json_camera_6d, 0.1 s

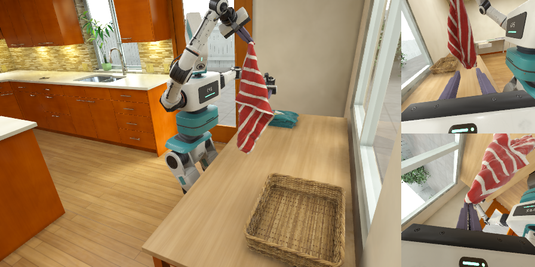R 231 -434 1158, 62 27 74, -76 44 48, 3. L 392 -222 1584, -42 56 -72, -90 -12 43, 49. Base. Camera 1558, -8 -90 -42
{"right": {"position": [0.231, -0.434, 1.158], "rotation": [0.194, 0.858, -0.476, -0.758, 0.439, 0.482], "gripper": 0.003}, "left": {"position": [0.392, -0.222, 1.584], "rotation": [-0.151, -0.820, -0.552, -0.895, -0.123, 0.428], "gripper": 0.049}, "base": [0.000, 0.000, 0.000]}

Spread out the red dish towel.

{"right": {"position": [0.235, -0.432, 1.157], "rotation": [0.228, 0.779, -0.584, -0.725, 0.537, 0.432], "gripper": 0.006}, "left": {"position": [0.392, -0.222, 1.584], "rotation": [-0.151, -0.820, -0.552, -0.895, -0.124, 0.428], "gripper": 0.049}, "base": [0.000, 0.000, 0.000]}
